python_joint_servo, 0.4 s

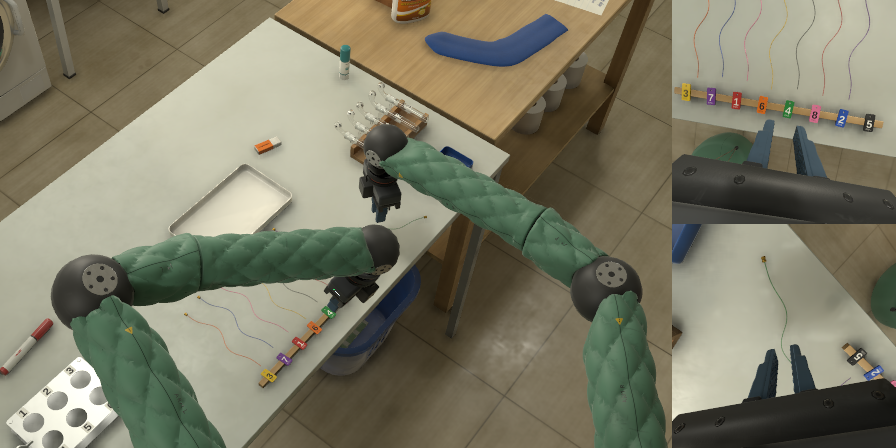R joints 94 6 -96 58 -84 87 -55, 958 114 57, -1 0 -100, -95 -30 1, 17. L joints 116 40 -119 115 92 -84 -61, 716 193 84, 9 26 -96, 76 -64 -11, 26. Torso joints 572. Camera -207 227 1559, 60 -1 -80, 3 -100 3
right.servo_j([1.632, 0.099, -1.682, 1.014, -1.468, 1.510, -0.968])
right.gripper.move(0.017)
left.servo_j([2.020, 0.690, -2.084, 2.001, 1.613, -1.460, -1.063])
left.gripper.move(0.026)
torso.move(0.572)

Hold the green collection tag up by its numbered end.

right.servo_j([1.627, 0.071, -1.683, 1.011, -1.473, 1.499, -0.944])
left.servo_j([1.986, 0.682, -2.098, 2.003, 1.566, -1.430, -1.053])
torso.move(0.573)
